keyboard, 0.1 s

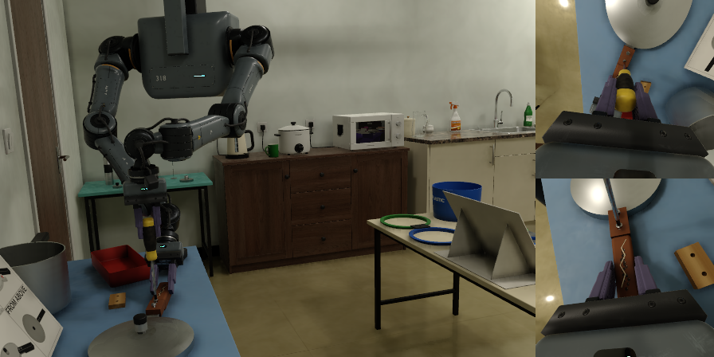R -293 479 1163, 3 71 -71, -100 0 -4, 34. L -292 305 1086, 0 100 0, -97 0 -25, 29. Base. Camera 513, -1 17 98, 100 4 0

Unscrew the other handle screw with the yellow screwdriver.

R> x34 L> s1 q13 x29
